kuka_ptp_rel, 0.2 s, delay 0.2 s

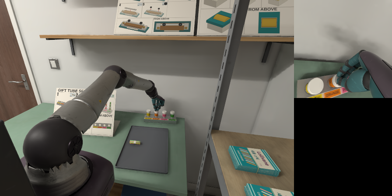R joints -1 79 -23 36 9 34 27, 817 -109 95, -3 2 -100, 87 -49 -3, 0, tips 15 41 125, 21 55 126, 5 54 126, -10 40 66, -21 39 59. Torso joints 782. Base. Camera -158 -270 612, 89 21 -40, 23 -97 1

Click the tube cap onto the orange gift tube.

PTP_REL {A1 -0.07, A2 -1.46, A3 0.07, A4 0.44, A5 -0.06, A6 0.95, A7 -0.36}
GRIP(2.6)
SET_thumb({thumb_x -0.6, thumb_y -1.4, thumb_z -0.6})
SET_middle({middle_x -1.0, middle_y 0.5, middle_z -0.4})
